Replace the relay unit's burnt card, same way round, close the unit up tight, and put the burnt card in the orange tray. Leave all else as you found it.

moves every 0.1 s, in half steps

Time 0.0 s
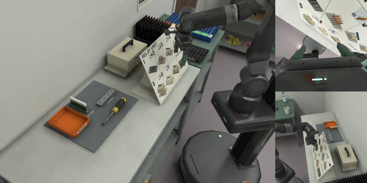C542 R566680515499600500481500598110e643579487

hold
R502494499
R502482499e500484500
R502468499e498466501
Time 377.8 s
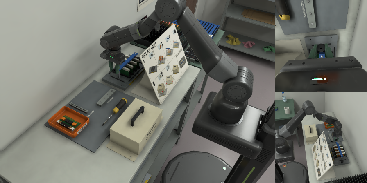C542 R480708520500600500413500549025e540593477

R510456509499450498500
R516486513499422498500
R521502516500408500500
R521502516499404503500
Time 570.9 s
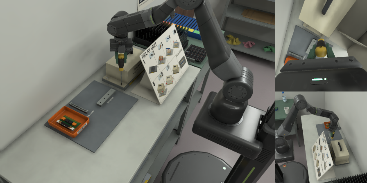C542 R490688512500600500600500502031e554578470

R503502501500610500500
R503502501502610499500
R503502501502602499500
R502502499503566501500
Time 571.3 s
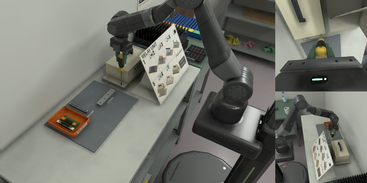C542 R490688512500600500574499432031e554578470

R502502499501530502500
hold
R502502499500506500500
hold
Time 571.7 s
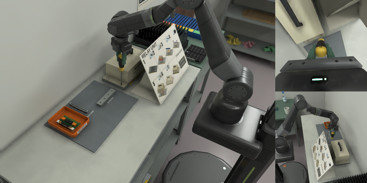C542 R490688512500600500566500425031e554578470

hold
R502502499500494500500
R502500499500486500500
R502494499
R502484499501496502500
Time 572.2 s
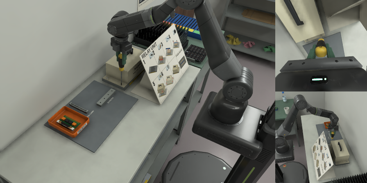C542 R490688512500600500570500429031e554577470

R503472501
R503462501
R502452499
R502440499
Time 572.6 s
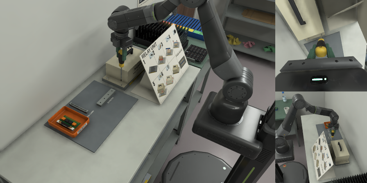C542 R490680513499600500571500429031e557575469

R502418499499498498500
R503404503499492498500
R513420519500464500500
R526448537500434500500
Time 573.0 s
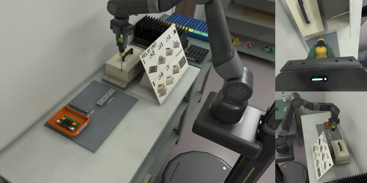C542 R491663514500600500579500438031e563570467

R534474551498412501500
R536490557498402501500
R538498558500396500500
R538500558502394499500
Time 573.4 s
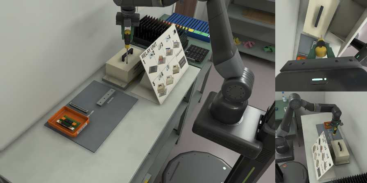C542 R498660526500600499600500504031e567570472

R538500558500394500500
R538498558500394500500
R538498558500394500500
R538498558500394500500
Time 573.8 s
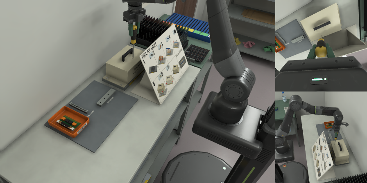C542 R506660539500600500568500574031e568571478

R538498558500394500500
R538498558500394500500
R538498556501394502500
R538498556501394502500
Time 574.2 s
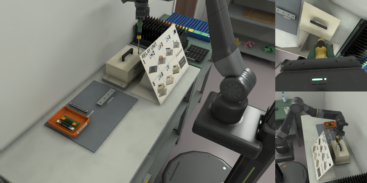C542 R513660550500600500505500600031e570572484

R538498556500394500500
R538498558500394500500
R538498558500394500500
R535502555501398502500
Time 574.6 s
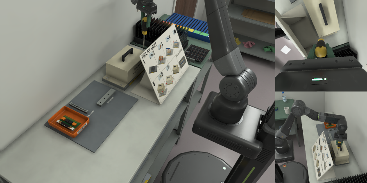C542 R522660565500600499426501567031e572575491

R529520543503416501500
R522542530502438499500
R512568515500466500500
R506580504
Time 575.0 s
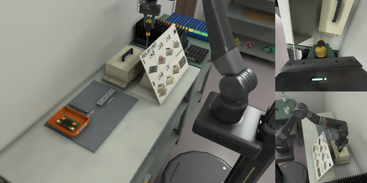C542 R527669572500600500403500526031e571579497

R501568497
R500544496
R500520496
R501504497
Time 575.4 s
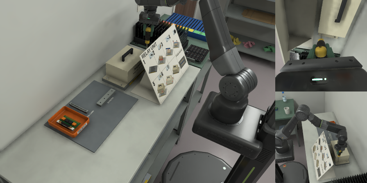C542 R527680572500600500403500526031e569582500

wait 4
R500496496
hold
hold
hold
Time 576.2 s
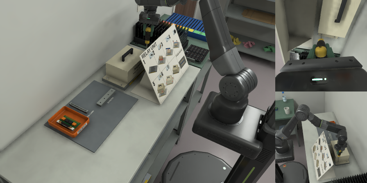C542 R527680572500600500403500526031e569582500

hold
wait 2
R501502497500512500500
R499506498500528500500
R500510500502548499500
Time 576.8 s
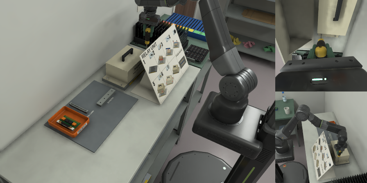C542 R527681572500600500408500539031e569582500

R500512500502560499500
R501512497500558500500
R501512497500548500500
R501510497500532500500
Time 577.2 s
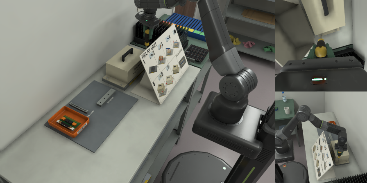C542 R527684572500600500430500572031e568583501

R499508498500518500500
R501508497
R501508497
R501508497
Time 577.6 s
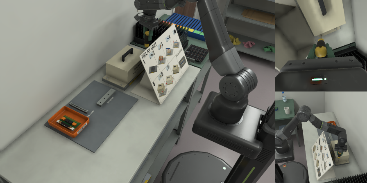C542 R526686572500600500434500575031e567584502

R501508497
hold
R501502497
hold
hold
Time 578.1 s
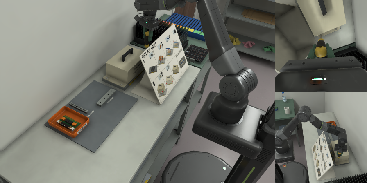C542 R526687572500600500434500575031e567584502

R501502497500546500500
R499502498500592500500
R499502498500608500500
R499502498500610500500
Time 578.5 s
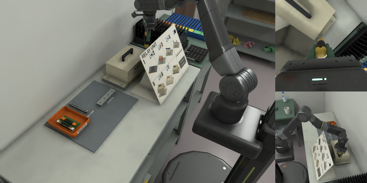C542 R526687572500600500491500600031e567584502

R501502497500610500500
R501502497500610500500
R501502497500610500500
R501502497500610500500
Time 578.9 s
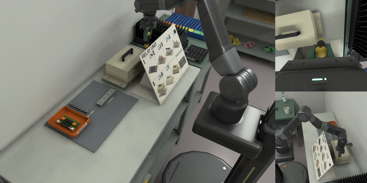C542 R526687573500600500566500575031e567584502

R501502497500612500500
R502502499500612500500
R502502499500610500500
R501502497500610500500
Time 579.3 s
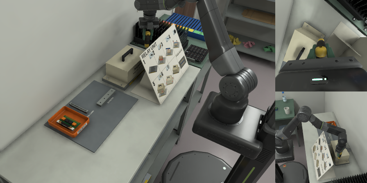C542 R526687573500600500599500514031e567585502

R501502497500610500500
R501502497500610500500
R501502497500610500500
R501502497500612500500
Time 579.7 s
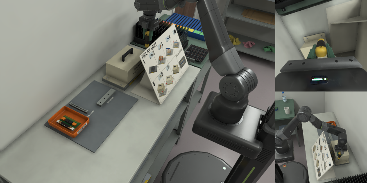C542 R526687573500600500571500430031e567585502

R501502497500612500500
R501502497500610500500
R503502497500610500500
R503502497500610500500
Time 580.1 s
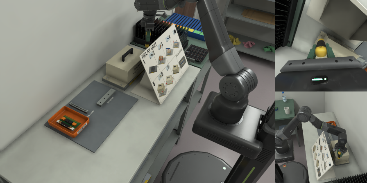C542 R527687573500600500498500400031e567585502

R503502497500610500500
R500502496500604500500
R500502496500566500500
R501502497500524500500
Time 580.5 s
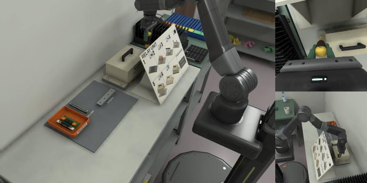C542 R527687573500600500442500418031e567584502

hold
hold
R501496497500494500500
R501490497500480500500
